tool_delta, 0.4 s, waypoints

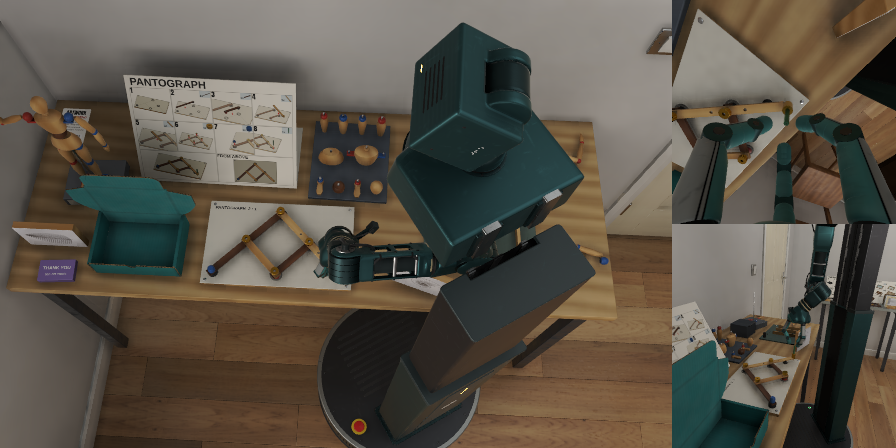R -2 1414 517, -4 100 6, 9 6 -99, 33, tips 0 -25 152, 22 13 152, -22 13 152. Base. Camera 2328, 0 92 40, 100 0 0

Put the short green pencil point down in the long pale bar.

R423514450524452501501t500501500i500499500m500500500 B500500500
